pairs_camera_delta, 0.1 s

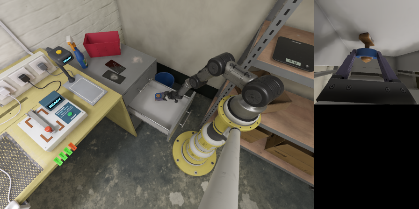R 14 -72 1199, -67 1 74, -49 75 -45, 60. Camera 1044, 0 -52 -86

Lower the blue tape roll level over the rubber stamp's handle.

position x=+1 y=+11 z=+16 rotation rx=+0.0 ry=+0.1 rz=+0.1 grip=-10
